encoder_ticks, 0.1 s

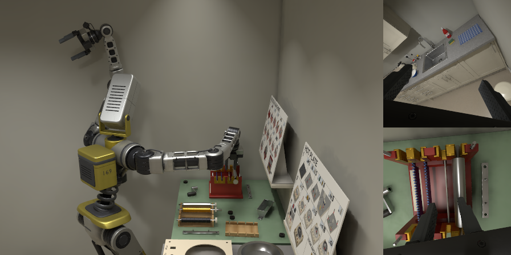R joints 93 48 -86 76 -83 85 -26, 555 -275 1005, 14 19 -97, 80 -59 0, 34. L joints 150 -9 12 42 14 104 120, -21 277 1624, -78 47 -42, 59 31 -75, 110. Torso joints 407. Base. Camera -906 -1544 1806, 65 70 -29, 73 -68 -1
3109,2593,1068,2908,1099,3010,1756,34,3756,1944,2184,2531,2208,3233,3410,110,407,0,0,2048

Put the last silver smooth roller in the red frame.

3128,2666,1082,3043,1124,3078,1656,39,3756,1944,2184,2530,2208,3234,3410,110,407,0,0,2048
